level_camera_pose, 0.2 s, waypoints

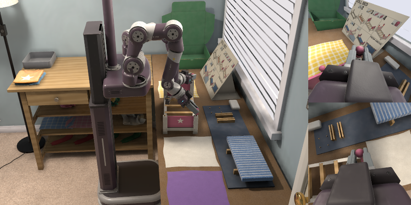R 203 966 1578, 67 74 -5, -7 0 -100, 24. L 216 930 1923, 59 24 77, 80 1 -61, 24. Base. Camera 1876, -1 50 86, 100 2 0
R551742645567574495493500400024 L554733731559524577580501439024 B500500500

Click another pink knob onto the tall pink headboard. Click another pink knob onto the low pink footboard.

R551742645567574495493500400014 L554733731559524577579500439014
